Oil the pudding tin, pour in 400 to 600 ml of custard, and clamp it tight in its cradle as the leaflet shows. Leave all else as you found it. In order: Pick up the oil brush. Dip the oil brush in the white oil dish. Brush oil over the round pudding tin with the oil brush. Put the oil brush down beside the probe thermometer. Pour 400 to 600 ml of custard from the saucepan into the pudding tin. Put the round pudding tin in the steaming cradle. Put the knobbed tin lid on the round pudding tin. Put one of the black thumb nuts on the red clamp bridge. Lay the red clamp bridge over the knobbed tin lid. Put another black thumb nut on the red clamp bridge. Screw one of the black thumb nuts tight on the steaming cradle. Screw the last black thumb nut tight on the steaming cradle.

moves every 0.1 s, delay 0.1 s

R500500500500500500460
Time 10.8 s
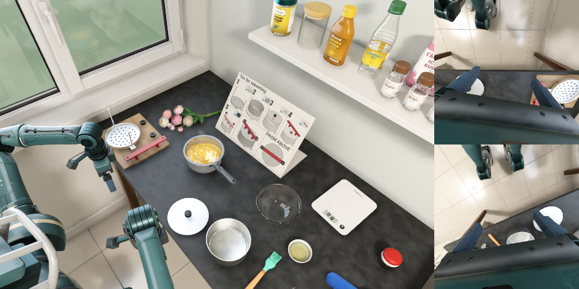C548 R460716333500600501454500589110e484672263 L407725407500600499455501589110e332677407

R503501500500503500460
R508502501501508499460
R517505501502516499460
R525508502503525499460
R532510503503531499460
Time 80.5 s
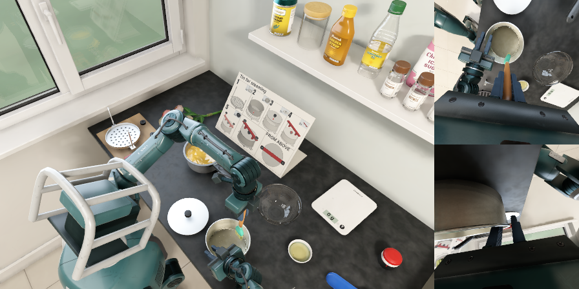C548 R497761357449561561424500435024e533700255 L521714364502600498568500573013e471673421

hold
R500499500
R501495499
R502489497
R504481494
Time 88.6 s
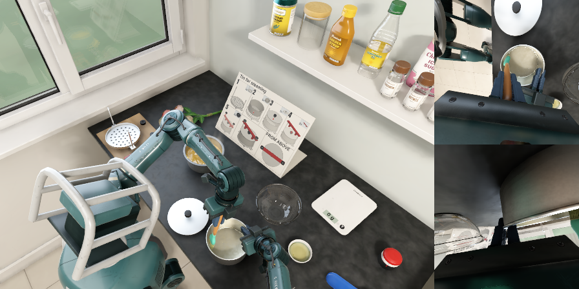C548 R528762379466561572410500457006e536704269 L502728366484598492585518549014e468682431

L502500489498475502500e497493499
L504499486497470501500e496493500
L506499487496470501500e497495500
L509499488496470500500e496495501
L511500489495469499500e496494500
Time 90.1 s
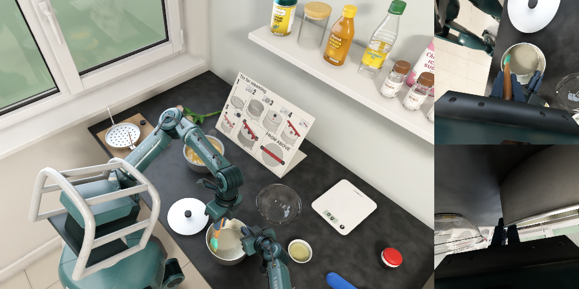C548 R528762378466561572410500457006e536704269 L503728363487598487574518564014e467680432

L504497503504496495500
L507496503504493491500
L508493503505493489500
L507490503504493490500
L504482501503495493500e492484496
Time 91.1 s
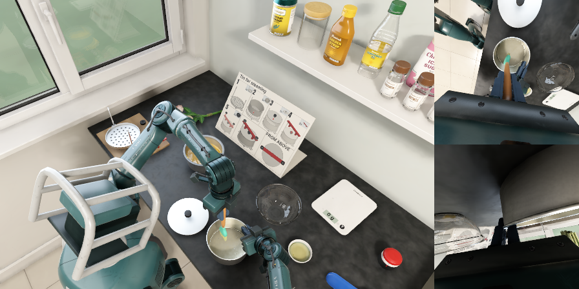C548 R529762378466561572410500457006e536704269 L507715365505600497568499573013e462671429

hold
hold
R500500500500500500522
hold
hold
hold
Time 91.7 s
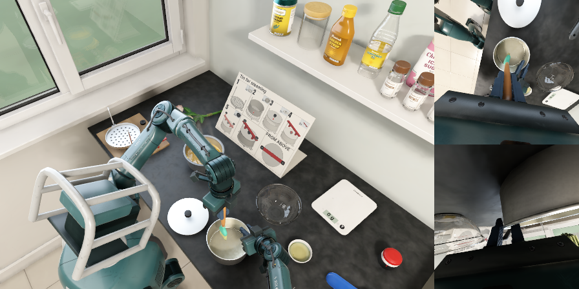C548 R529762378466561572410499457021e536704269 L507714365505600497568499573013e462671429

hold
hold
R500497499
R501492498
R503485495
R504478492
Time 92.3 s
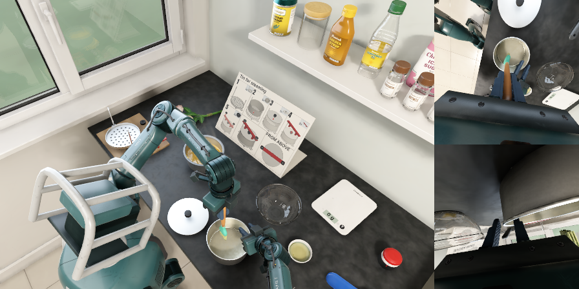C548 R529760378466561572410500457028e536703269 L507714365505600497568499573013e462671429

R505471489
R507467485
R508468484
R506475486
R504483491
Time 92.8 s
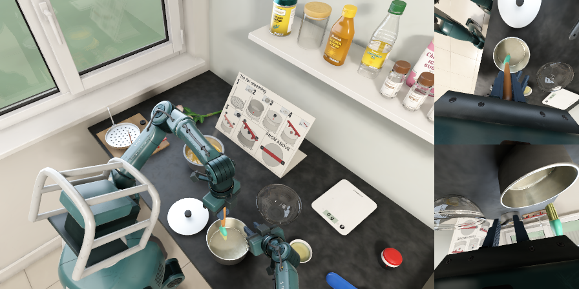C548 R532745371466561572409500458028e534696262 L507714365505600497568499573013e462671429

R502493496
hold
hold
hold
R501495498499500499516 L503500501498495499500
R503488495497500498500 L508500501495489499500
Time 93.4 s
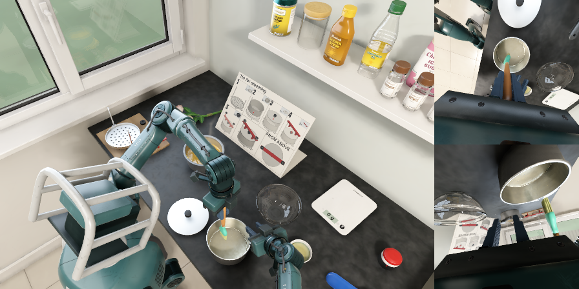C548 R533742369466561572410500457028e533694259 L507714365505600497568499573013e462671429

R505478490493501497500 L515500503491480499500
R507471487491501496500 L520499504488473499500e494504509
R508465484489502495500 L524499505485468500500e493504510
R509465483489502495500 L525499505484467501500
R510464484489502495500 L526499505483466502500
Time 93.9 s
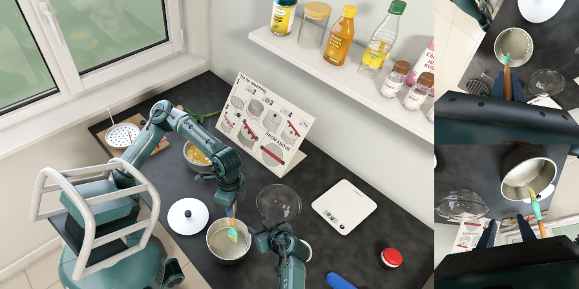C548 R536731364471571565409500459044e529683258 L515714367510598483536512592013e460673432

R508467485490501495500 L526500505482466504500
R506474489492501496500 L525501505481467506500e498509508
R504484492495500498500 L524503505481468507500e497509508
R502492496497500499500 L523507504481469508500e498510508
R501497499 L520509504482472508500
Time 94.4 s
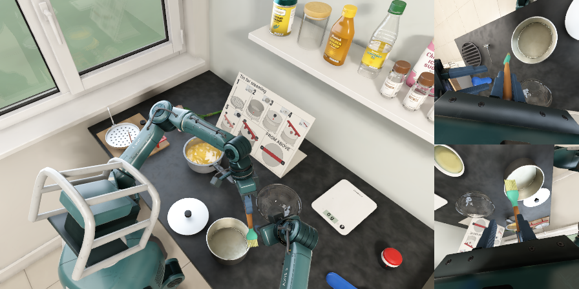C548 R540716357478582553408500461044e524672259 L528715369519590461477542587013e459677437

L514508503486480507500
L510505502491487504500
L505503501496493502500
hold
hold
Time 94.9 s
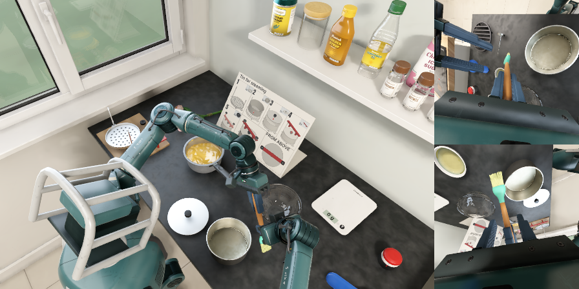C548 R540715357478582553408501461044e523672259 L535718370525583450446555564013e459682440

hold
R501504502
R502508505501499500500
R501515509
R499520513
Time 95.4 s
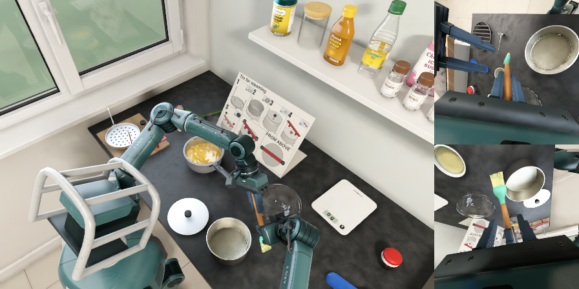C548 R540717358478582553408501461044e524672260 L535718370525583450446555564013e459682440

R497522514
R496520513
R496515510
R497509506
R499504503
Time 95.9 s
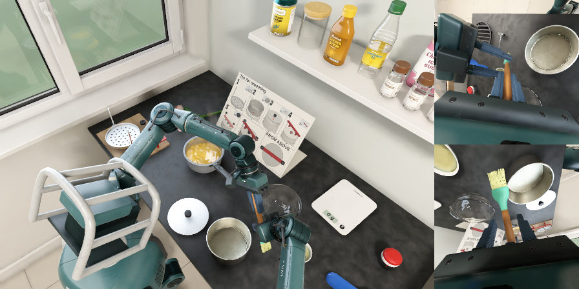C548 R539727365478582553408501460044e527675265 L535718370525583450446555564013e459682440

hold
hold
R500500500500500500460
R500500500500500500460
R500500500500500500460
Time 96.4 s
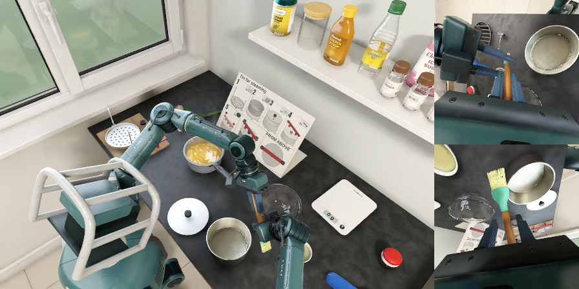C548 R539727365478582553408501460035e527675265 L535718370525583450446555564013e459682440

hold
hold
hold
hold
hold
L500500499499500500526
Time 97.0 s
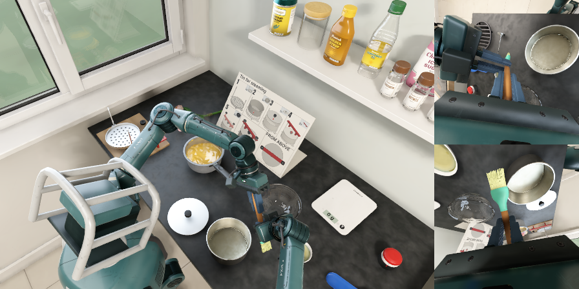C548 R539727365478582553408501460014e527675265 L535718371526583451446555564013e459682440

hold
L500500500
hold
hold
hold
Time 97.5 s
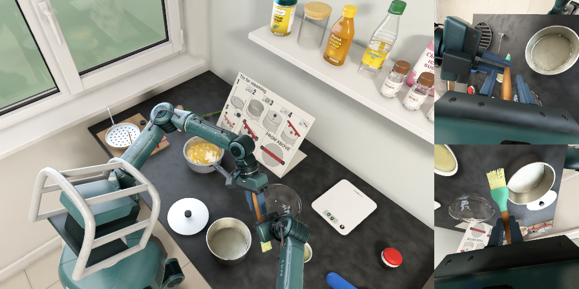C548 R539727365478582553408501460014e527675265 L535718370526583450446555563039e458682440

L499497502
L497491506
L494482511
L492474516
L491469518
L490469519e488489502
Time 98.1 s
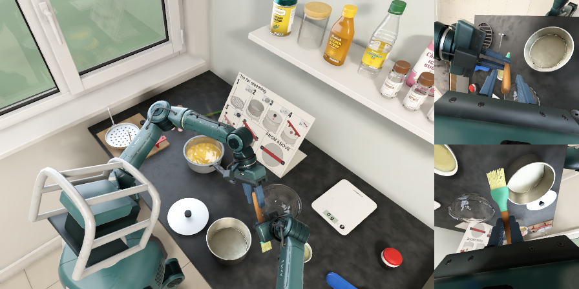C548 R539727365478582553408501460014e527675265 L533711374526583450446555563039e456681441

L491472517
L493478513
L496486508
hold
L500499501
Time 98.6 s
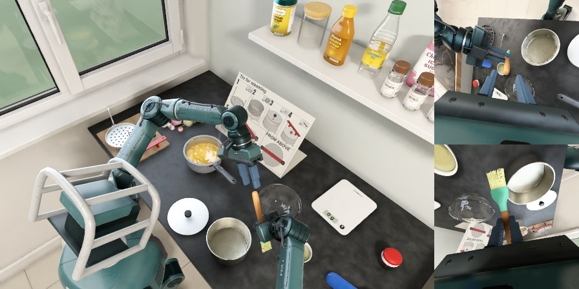C548 R539727365478582553408501460014e527675265 L529699382526583450446555563039e451677442

hold
hold
R500503498500496496500e498497499
R500507495501492492500
R500512491501485485500
R502518487501479480500
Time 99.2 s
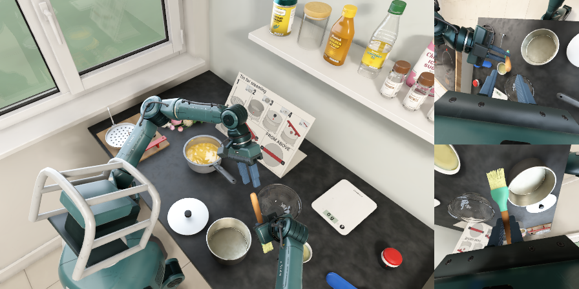C548 R539729364479583552411506455014e527675265 L529698382526583450446555563039e451677442

R502521485500474476500
R502522485499472476500
R501522484498471476500
R501522484497472477500
R501522484496471477500
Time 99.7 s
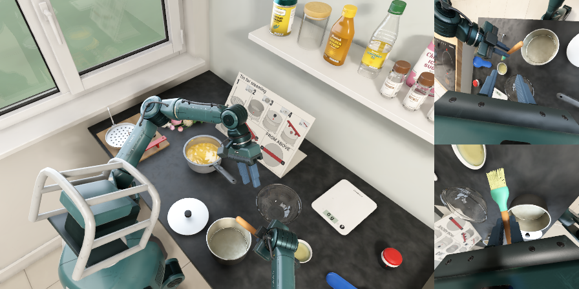C548 R539739357492589545448535422014e527677260 L529698382526583450446555563039e451677442

R502522485495471477500
R502522484494470478500e499499497
R502522484493470479500
R502521484492470480500
R501521485491470481500
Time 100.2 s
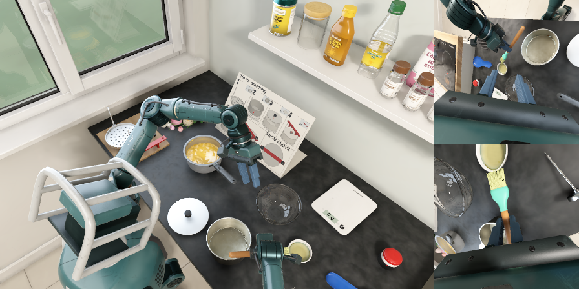C548 R540750349507593536510535407014e527678258 L529698382526583450446555563039e451677442

R501521484490470482500
R501522485489471483500
R501523487490475485500e504509502
R501525490492480489500e507515501
R501526493495488493500e508519500
